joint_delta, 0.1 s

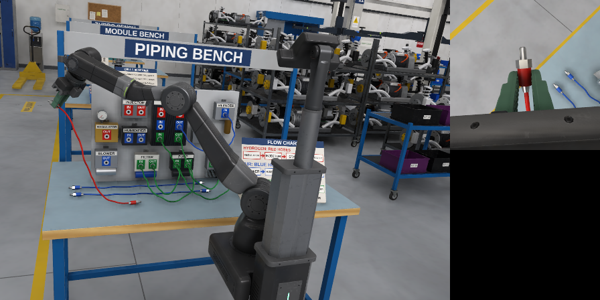R joints -62 51 19 -6 74 12, 513 654 420, 37 47 -80, 76 -64 -3, 15. Torso joints 489. Base. Camera -1044 588 753, 89 -35 -30, -34 -94 11

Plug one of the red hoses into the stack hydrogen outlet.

R485470484469542546485 B500500500
